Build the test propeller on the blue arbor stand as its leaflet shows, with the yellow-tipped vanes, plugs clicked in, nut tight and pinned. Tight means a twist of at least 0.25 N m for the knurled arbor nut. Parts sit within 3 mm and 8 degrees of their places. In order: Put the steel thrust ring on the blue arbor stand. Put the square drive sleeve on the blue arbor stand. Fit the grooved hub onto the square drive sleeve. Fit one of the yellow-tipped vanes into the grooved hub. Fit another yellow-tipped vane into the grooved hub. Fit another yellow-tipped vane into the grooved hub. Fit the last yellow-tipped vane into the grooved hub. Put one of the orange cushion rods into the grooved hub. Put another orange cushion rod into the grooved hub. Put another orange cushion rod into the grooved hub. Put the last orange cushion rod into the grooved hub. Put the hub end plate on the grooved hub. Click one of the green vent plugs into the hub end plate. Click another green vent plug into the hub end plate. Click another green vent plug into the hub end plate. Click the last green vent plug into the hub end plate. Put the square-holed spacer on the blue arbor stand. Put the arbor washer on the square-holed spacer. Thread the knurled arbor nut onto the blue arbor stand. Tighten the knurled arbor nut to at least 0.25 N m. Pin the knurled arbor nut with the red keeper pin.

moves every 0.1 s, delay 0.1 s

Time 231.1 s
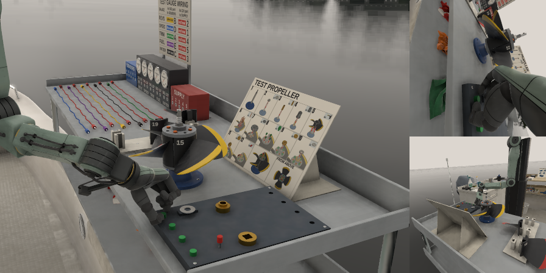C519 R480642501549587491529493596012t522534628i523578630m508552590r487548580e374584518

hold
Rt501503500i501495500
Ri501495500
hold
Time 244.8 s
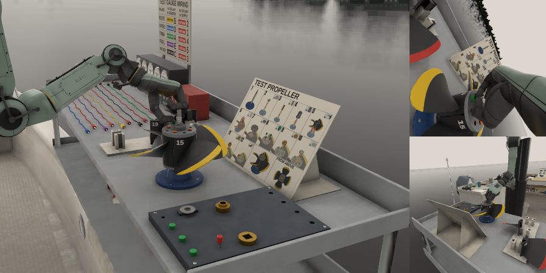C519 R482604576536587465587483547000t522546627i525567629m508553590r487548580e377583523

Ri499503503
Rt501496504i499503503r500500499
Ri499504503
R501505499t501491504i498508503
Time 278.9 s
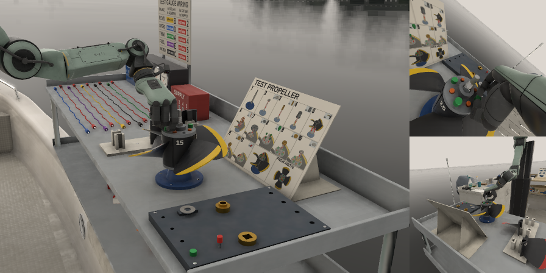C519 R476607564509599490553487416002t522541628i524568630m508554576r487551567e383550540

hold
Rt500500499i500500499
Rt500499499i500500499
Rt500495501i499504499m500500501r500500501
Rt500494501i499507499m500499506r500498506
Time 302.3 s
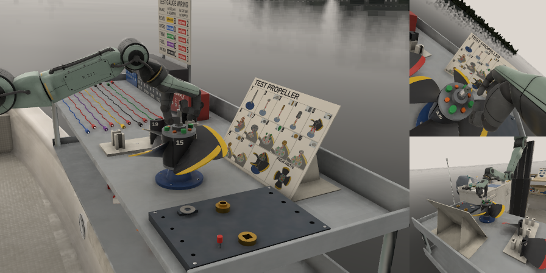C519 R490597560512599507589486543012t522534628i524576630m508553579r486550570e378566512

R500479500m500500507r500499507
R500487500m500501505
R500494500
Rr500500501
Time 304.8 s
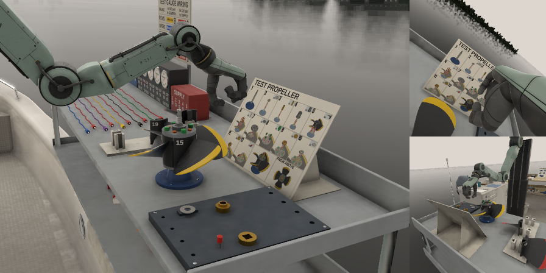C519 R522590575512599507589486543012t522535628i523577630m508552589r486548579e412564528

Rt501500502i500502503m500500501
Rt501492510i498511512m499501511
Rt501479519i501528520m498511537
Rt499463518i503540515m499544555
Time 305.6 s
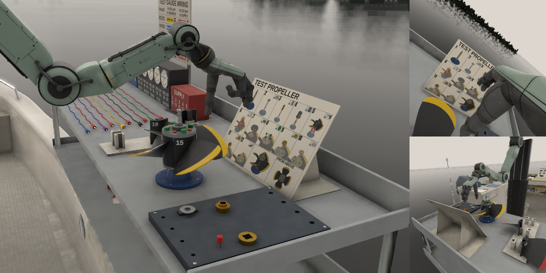C519 R521589575512599507589486543110t521489648i529622650m508614651r486548579e412564528

Rt499499500m500508499
hold
R500501497t500505501i500498500m500497499
R500503491500501500500t500509501i500494500m500493500
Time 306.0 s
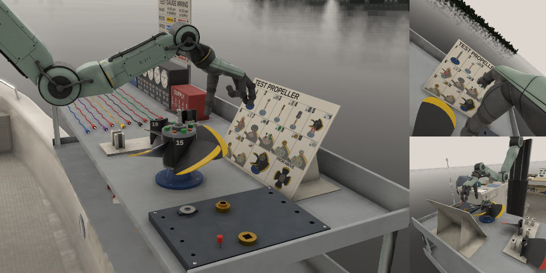C519 R522589575512599507589486543115t519487647i530623650m508626650r486548579e412564528

R501507481500503501500t500511501i500492500m500490500
R503511469500505501500t500510500i500492499m500489500
R503514459499506501500i500492499m500489500
R503516453499507502500t500504499i500491500m500489501
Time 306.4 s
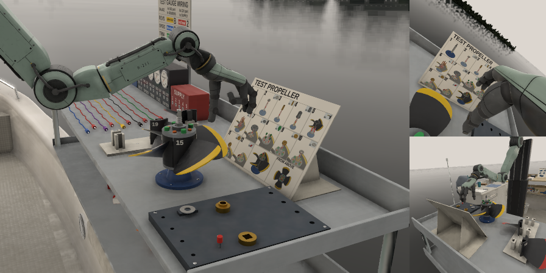C519 R522593564512599506592487538094t519501651i530613650m508613649r486548579e411565525

R503517451499507502500t500503498i501490500m500489500
R504517450499507502500t500506500i500489500m500489500
R503518450499507502500t500509500i500489500m500489500
R503518451499507502500t500510500i500495500m500495500
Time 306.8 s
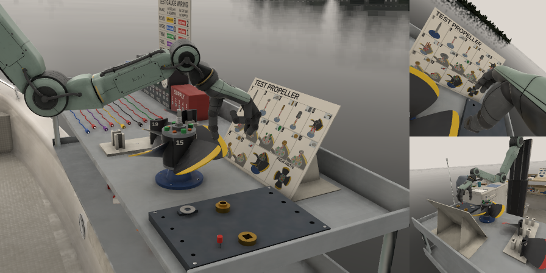C519 R524601542509600504595490528075t519506649i531600650m508599650r486548579e409568517

R504517451499508502500t500511500i500496500m500496500
R504517450499508502500t500503500i500497500m500497500
R504517450499507502500t501515499i499489499m500490498r500500498
R504517450499507502500t500501500i500499500m500499500r500500501
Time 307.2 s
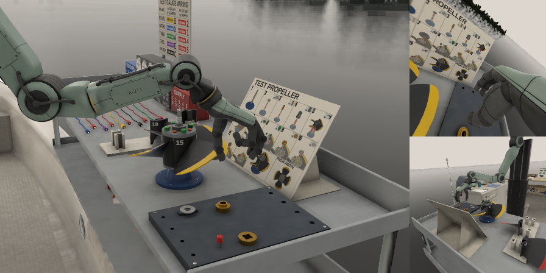C519 R525609520506600503598494517059t519516649i530594650m508593650r486548579e408569510

R504517451499507501500t500502500i500501500m500501500r500500501
R503517451499508501500t499496500i501505500m500505501
R503517450499508502500
R503517450499507502500t500499500
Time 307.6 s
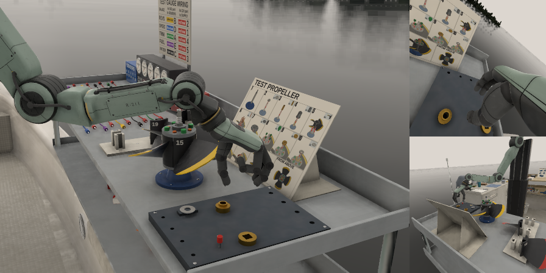C519 R527616498503600502600497506055t519519649i531593650m508593650r486548580e410567503

R503518452499507501500
R503521454499507501500
R503524464499505501500
R502529481499503501500
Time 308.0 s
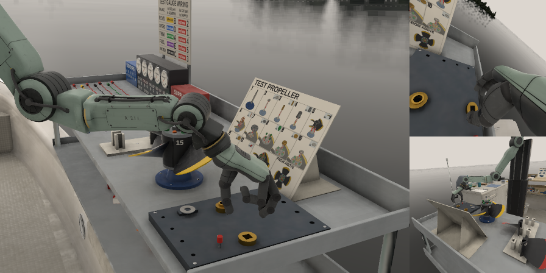C519 R528625477501600501600500496056t519518649i531593650m508594650r486548580e413564495

R500528493
R500521499
R500514501
R500509502
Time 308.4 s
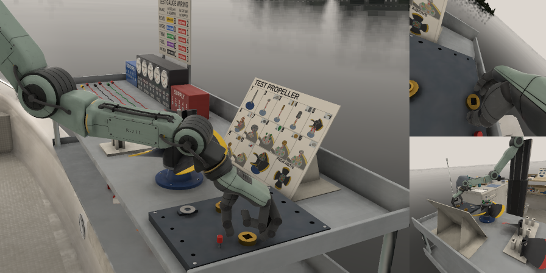C519 R528636474500600500600501494056t519518649i531594650m508594650r486548580e417561493

R500506501
hold
hold
hold
hold
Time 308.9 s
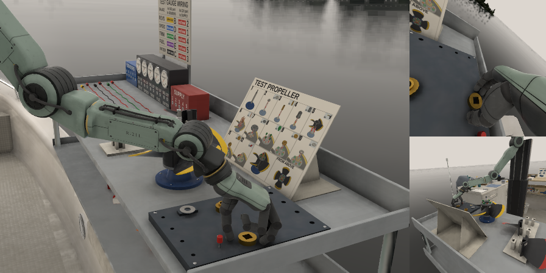C519 R528638474500600500600500494056t519518649i531594650m508594650r486548580e417561493

hold
R501501501
R501502501
R501502501
Rt500501500
hold
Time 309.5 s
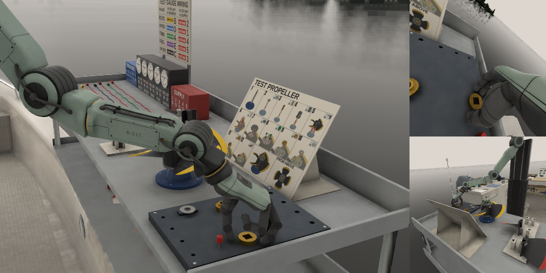C519 R529638474500600500600500494057t519518649i531594650m508593650r486548580e418560493

hold
Rt500504500i500497500m500497500
Rt500506500i500495500m500495500
hold
Rt500505500i500496500m500495500
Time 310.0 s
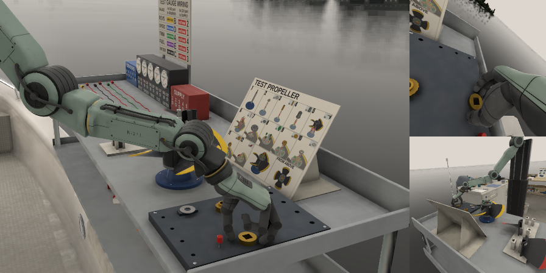C519 R529638474500600500600500494051t519520649i531590650m508590650r486548580e418560493

R500502500500500499500t500505500i500496500m500495500
Ri500496500m500495500
Rt501505500i500496500m500495500
Rt500506499i500496500m500495500
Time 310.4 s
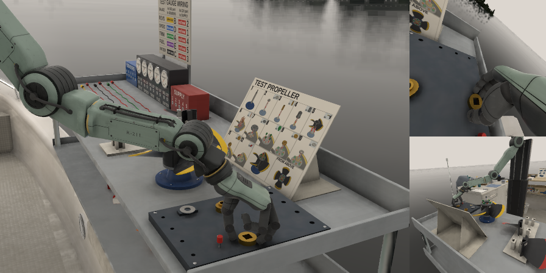C519 R529638474500600500600500494043t519522649i531585650m508584650r486548580e418560493

Ri500496500m500495500
Rt500506500i500496500m500495500
Rt500501500i500496500m500501500
Ri500496500
Rt500505499i500499500m500497499
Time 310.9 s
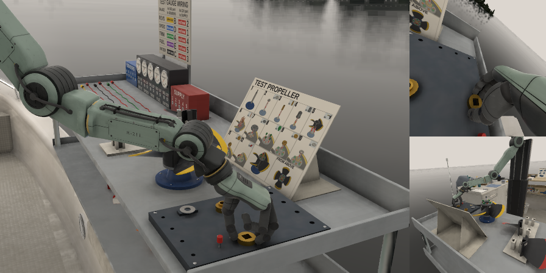C519 R529638474500600500600500494037t519525649i531580650m508581650r486548580e418560493

Rt501512498i499497499m500493498r500500498
Rt502519496i499494498m500491497r500500496
Rt502521496i499492498m500491497
R499499500r500500496
R500493500r500500497
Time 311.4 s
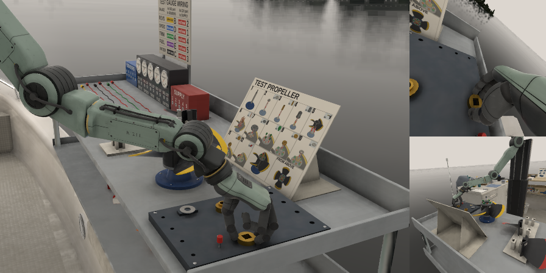C519 R529638474500600500600500494034t519526648i531579650m508580650r486548576e418560493

R500481502t501518496m499490497r500500497
R498469504r500501497
R493466514
R487470528r500501497
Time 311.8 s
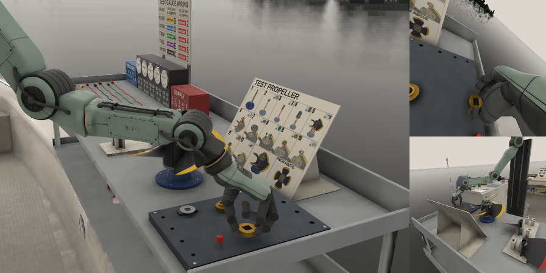C519 R529631475501600500600499494034t519527649i531580650m508580650r486549573e415563494

R482474538
R480476543r500501497
R480477544
R480478544
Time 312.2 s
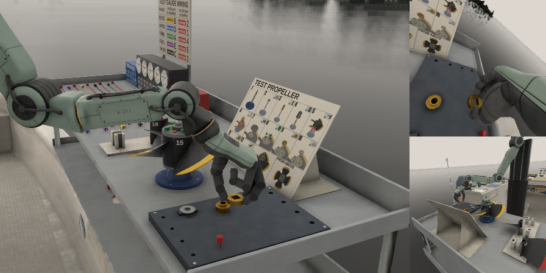C519 R522618490501600500600499494033t519527649i531580650m507580650r486550569e406570501

R480478545r500502499
R480478545
R479478545
R479478545
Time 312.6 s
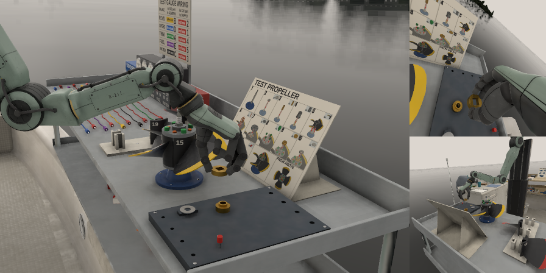C519 R513609509502600500600498494033t519527649i531580650m507580650r486552568e398574508

R480477545
R480477545
R479478545500501502500
R479478545
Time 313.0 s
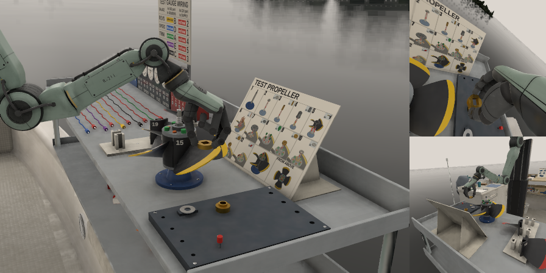C519 R504599529502600500600498494033t519527649i531580650m507580650r486552567e394576515

R480477545
R480477544
R480477544
R480477545
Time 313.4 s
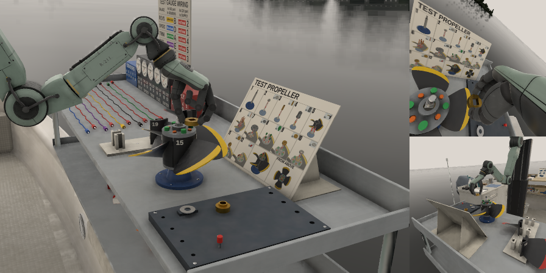C519 R494589548501600499600499493033t519527649i531580650m507580650r486552567e393575522

R481482543
R483493538
R488503528
R494509513
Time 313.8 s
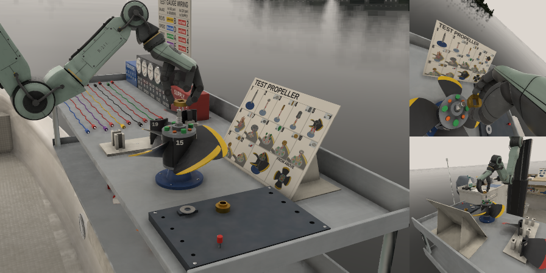C519 R486582566500600499600500493033t519527649i531580650m507580650r486552567e393574530

R498510503501500500500
R500506499
hold
R500500500
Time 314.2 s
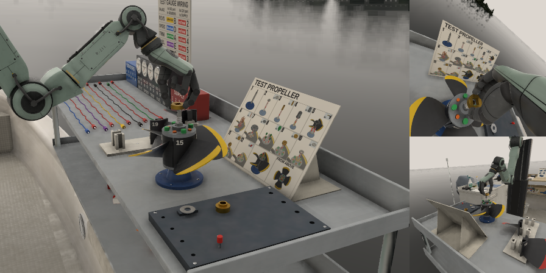C519 R485586569500600500600500493033t519527649i531580650m507580650r486552567e391575531

hold
hold
hold
R501501500500502499500
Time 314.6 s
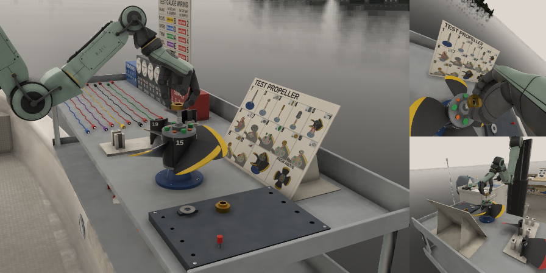C519 R485586569500600500600500493033t519527649i531580650m507580650r486552567e391575530

R502505500500505498500
R501514500
R500521500
R499521500
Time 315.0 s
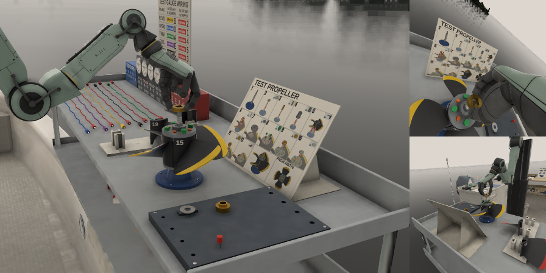C519 R485589569502600500599498488033t519527649i531580650m507580650r486552567e390575530

R500516500
R500512499i498491497
R500509499
R500507500
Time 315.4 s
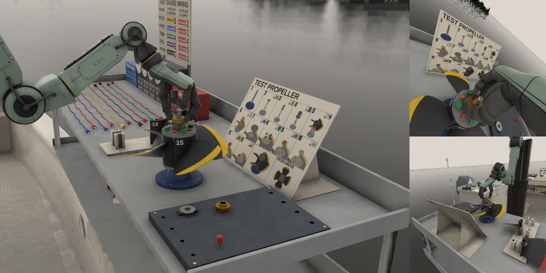C519 R485597569502600500599498489033t519527649i531580650m507579650r486552567e387577529

R500506500
hold
hold
hold
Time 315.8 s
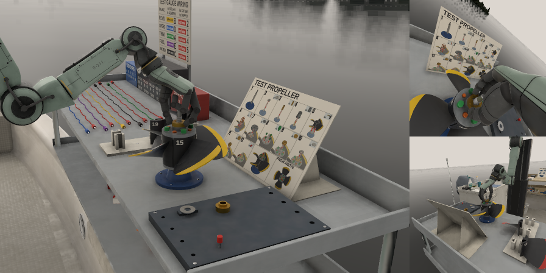C519 R485599569502600500599498489033t519527649i531579649m507579650r486552567e386577528

Rt500513497i499494498m500493497
Rt500505499i500498499m500498499
Rt500499500i500501500m500501500
hold
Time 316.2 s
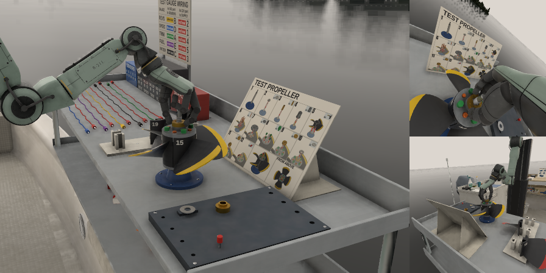C519 R485599569502600500599498489035t519526649i531580649m507580650r486552567e386577528

Ri500501500m500501500
Rt500499500i500501500m500501500
Rt500497500i500503500m500503500
Rt500494500i500507500m500509500r500498503
Rt500494500i500509501m500510500r500497507
Rt500497500r500497508
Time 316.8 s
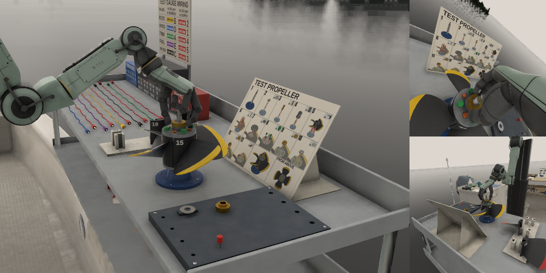C519 R485599569502600500599498489047t519521649i531586649m507587650r486551569e386577528

Rt501500500m501503500r500498508
Ri500501500
Rt500501500r500500503
Rr500500502
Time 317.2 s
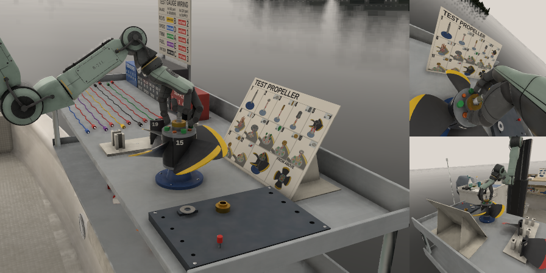C519 R485599569502600500599498489053t520520649i531591650m508592650r486548578e386577528

R500498500
R500493500
R500486500
R500475500
R500467500
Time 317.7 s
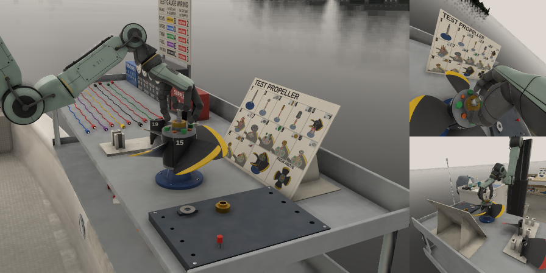C519 R485596569502600500599498488052t519520649i531591650m508592650r486548580e387577529

R500472500
R500481500
R500491500
hold
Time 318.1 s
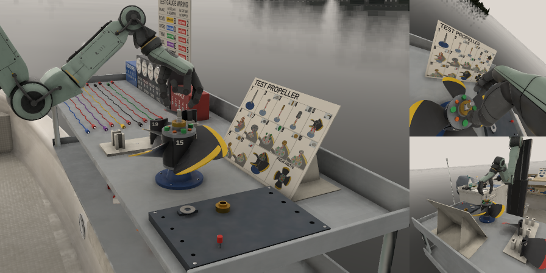C519 R485584569502600500599498489052t519520649i531591650m508592650r486548580e391574531

hold
hold
Rt500497501i499505501m499495497
Rt500487502i496516502m498479485
Rt500475501i492523501m499464463
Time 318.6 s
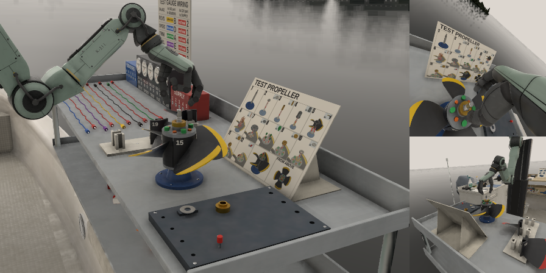C519 R485584569502600500599498489053t519520649i531592651m508591650r486548580e392574531

Rt500472498i491524498m500468453
Rt501480497i493518496m502483461
Ri496510497m501498479
Rm500499490
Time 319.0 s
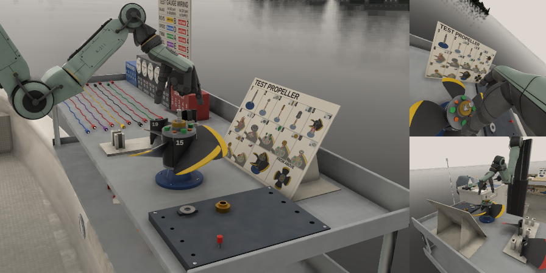C519 R485584569502600500599498489077t519490649i521621650m507553601r486548580e392574531

Rt500499500m500500494
R500500499t500501500i500498500
R500503495500502500500t500505501i500496501
R501508490501504499500t500509501i500493501
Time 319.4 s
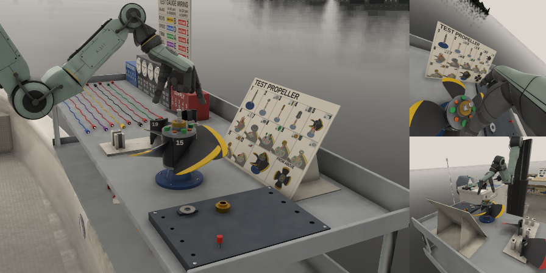C519 R485584569502600500599498489082t520487648i520624649m508553590r486548580e392574531

R502514481502506499500t500511501i500494500
R503519473502507499500t500509501i500494499
R503521469502508499500t500507499
R503522469503509499500t499505499i499494499
